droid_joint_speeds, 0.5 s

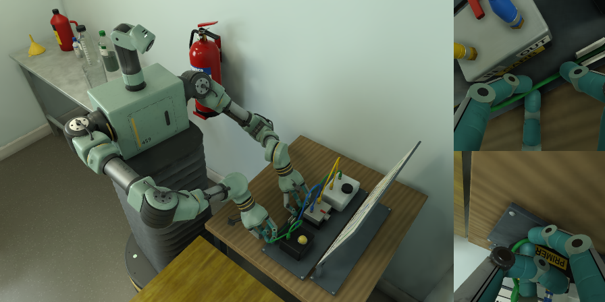R joints 82 -4 -111 88 -161 82 163, 550 131 830, 59 13 -80, -22 97 0, 15, tips 0 28 103, 9 2 145, -8 2 145. L joints 20 39 -19 118 62 -113 164, 518 330 828, 54 10 -84, 13 -99 -3, 25, tips 0 45 147, 8 -1 145, -8 0 144. Torso joints 358. Base. Camera 1003 -361 1890, -58 43 -69, 63 78 -4

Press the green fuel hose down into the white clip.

[-0.02, -0.11, 0.01, -0.10, 0.00, 0.01, -0.01, 1.00, 0.000, 0.000, 0.000, 0.000, 0.000, 0.000, 0.000, 0.000, 0.000, -0.10, -0.04, 0.21, 0.00, 0.00, -0.03, -0.11, 0.93, 0.000, 0.000, 0.000, 0.000, 0.000, 0.000, 0.000, 0.000, 0.000, 0.000, 0.000, 0.000, 0.000]
